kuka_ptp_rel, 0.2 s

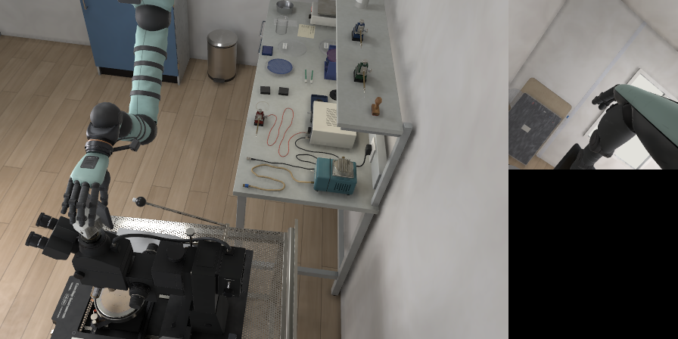R joints 1 46 100 5 -78 -5, 713 -4 647, 51 -2 -86, 86 -2 51, 96, tips 15 -12 123, 26 106 124, 5 106 125, -16 106 122, -39 100 104. Torso joints 573. Base. Camera 1340 357 1548, -67 1 -75, -6 100 6

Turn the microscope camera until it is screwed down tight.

PTP_REL {A1 1.45, A2 4.21, A3 -10.03, A4 -4.41, A5 5.88, A6 3.97}
